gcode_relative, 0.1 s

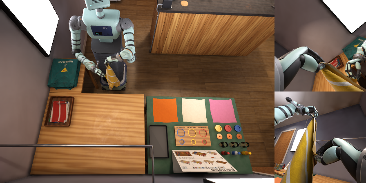R 485 39 272, 42 87 -25, 59 -6 80, 2, tips 13 34 103, 17 47 104, 3 50 104. L 496 99 481, 11 -41 -91, -23 88 -42, 0, tips 13 -36 103, 17 -46 105, 4 -43 103. Base. Camera 1122 290 1495, -37 4 -93, -1 100 4

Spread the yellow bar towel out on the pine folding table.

T1 G91 G1 X0.0 Y0.0 Z0.0 A0.0 B0.0 C0.0 S0.0
T1 M100 (thumb) 0.2 7.7 -3.2
T1 M100 (index) 0.0 -4.9 -2.0
T1 M100 (middle) 0.0 -3.1 -1.2
T2 G91 G1 X0.0 Y0.0 Z0.0 A0.0 B0.0 C0.0 S0.4
